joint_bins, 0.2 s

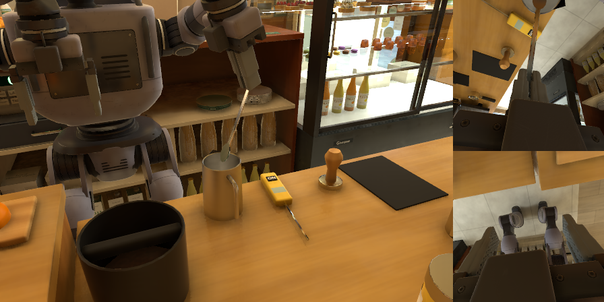R joints 113 16 -92 86 -68 96 -110, 432 -52 1026, 0 0 -100, 0 -100 0, 94. L joints 124 23 -115 66 109 -110 -41, 508 261 1064, -9 34 -94, -97 -25 0, 7. Torso joints 303. Camera 1041 24 1221, -84 30 -46, 35 94 -3

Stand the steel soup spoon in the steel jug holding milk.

128 128 128 128 128 128 128 255 120 130 124 140 128 143 138 0 128
